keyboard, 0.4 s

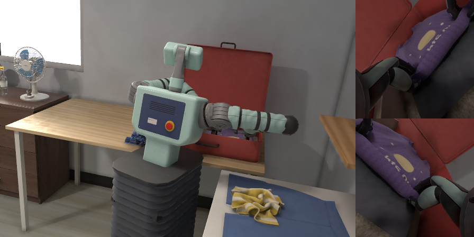R 451 706 1752, 2 100 10, 24 -10 97, 7, tips 15 37 100, 17 57 105, 3 56 104. L 266 707 1804, 3 100 9, -41 10 -91, 6, tips 14 -37 100, 17 -55 104, 3 -57 104. Base. Camera 748, 2 31 95, 100 -8 0

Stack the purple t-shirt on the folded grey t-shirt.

R> a1 f1 s1 x7 thumb 0 3 -1 index 0 -3 -1 middle 0 -1 -1 L> a1 f1 s3 x6 thumb 0 -2 -1 index 0 1 0 middle 0 2 0
